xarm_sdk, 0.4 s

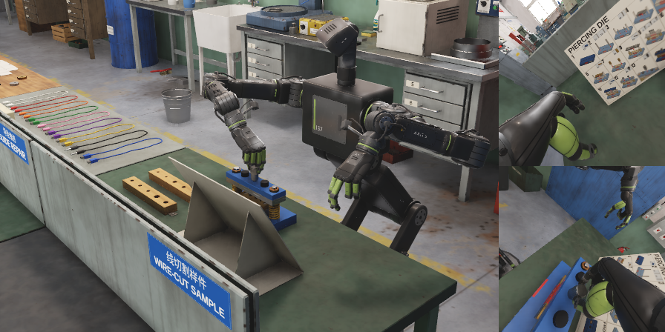R 437 4 171, 0 -2 -100, -8 100 -2, 10, tips 15 29 124, 15 65 125, 7 44 69, -10 40 61, -21 40 55. L 438 395 209, 0 0 -100, -100 -1 0, 68, tips 15 -5 124, 24 -88 126, 6 -89 125, -10 -40 66, -21 -39 59. Base. Camera 1504 1343 939, -56 -72 -41, -78 63 -3
right.set_servo_cartesian([436.6, 3.7, 171.3, -179.0, -0.2, -175.5])
right.set_gripper_position(88)
right.move_thumb(15.2, 29.4, 124.0)
right.move_index(15.4, 64.7, 125.3)
right.move_middle(6.6, 43.9, 68.6)
right.move_ring(-10.1, 40.2, 60.9)
right.move_little(-20.7, 40.0, 54.8)
left.set_servo_cartesian([438.4, 395.4, 209.3, 179.8, 0.0, -89.4])
left.set_gripper_position(605)
left.move_thumb(15.4, -5.3, 124.1)
left.move_index(23.6, -88.4, 125.5)
left.move_middle(6.1, -88.8, 125.4)
left.move_ring(-10.0, -40.0, 66.0)
left.move_little(-21.2, -39.2, 59.5)
base.move(0.0, 0.0, 0.0)

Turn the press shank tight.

right.set_servo_cartesian([437.3, 3.4, 170.8, -179.9, 0.2, -214.3])
right.set_gripper_position(0)
right.move_thumb(16.3, 40.1, 121.1)
right.move_index(17.1, 52.2, 122.0)
right.move_middle(6.7, 43.9, 65.2)
right.move_ring(-10.0, 41.2, 57.2)
right.move_little(-21.1, 40.3, 51.9)
left.set_servo_cartesian([438.6, 395.9, 209.5, 179.8, 0.1, -89.4])
left.set_gripper_position(601)
left.move_thumb(15.4, -4.7, 124.0)
left.move_index(23.5, -89.0, 125.4)
left.move_middle(6.1, -88.6, 125.4)
left.move_ring(-10.1, -40.1, 65.6)
left.move_little(-21.3, -39.3, 59.5)
base.move(0.0, 0.1, 0.0)
